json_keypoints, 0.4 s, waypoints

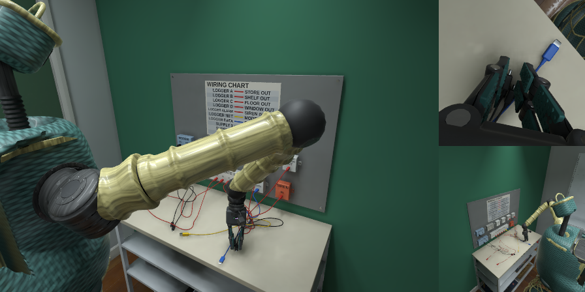R 544 -344 46, -19 -10 -98, -46 89 0, 20. Camera -180 -747 766, 79 52 -34, 54 -84 -2
{"arm": {"points": [566.3, -332.2, 163.6, 552.8, -362.0, 46.4, 534.4, -326.2, 46.4]}}

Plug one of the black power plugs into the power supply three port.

{"arm": {"points": [562.7, -335.6, 143.0, 545.9, -366.2, 26.4, 527.6, -330.5, 26.6]}}
